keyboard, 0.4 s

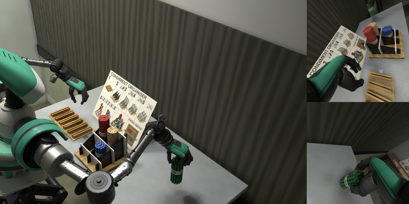R 146 994 1002, 1 100 1, 100 -1 -8, 46, tips 15 13 125, 24 73 125, 6 75 125, -10 41 57, -22 41 52. L -364 991 1434, 0 100 -1, -99 0 14, 26, tips 15 -27 124, 24 -67 125, 6 -67 125, -10 -40 66, -22 -39 60. Base. Camera 1194, 2 56 82, 100 -4 0

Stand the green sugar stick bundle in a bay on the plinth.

R> a79 r33 w42 e1 x15 ring 0 1 -1
